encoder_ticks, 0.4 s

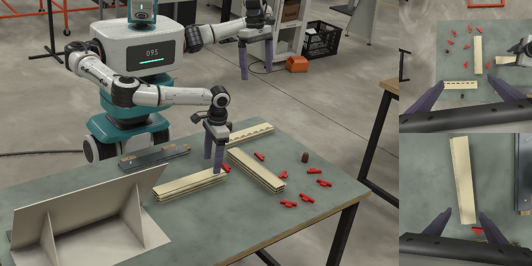R joints 89 -1 -93 67 -90 87 -6, 488 57 86, 0 0 -100, -96 26 0, 82. L joints 129 69 -88 118 109 -109 59, 374 321 338, 24 3 -97, 14 -99 0, 128. Torso joints 395. Base. Camera 1542 -825 1006, -68 53 -50, 57 82 8
3058,2034,990,2814,1022,3035,1978,82,3511,2834,1043,3387,3285,809,2721,128,395,0,0,2048

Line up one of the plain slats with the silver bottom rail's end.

3057,2034,989,2827,1020,3033,1820,82,3511,2834,1043,3387,3285,809,2721,128,395,0,0,2048
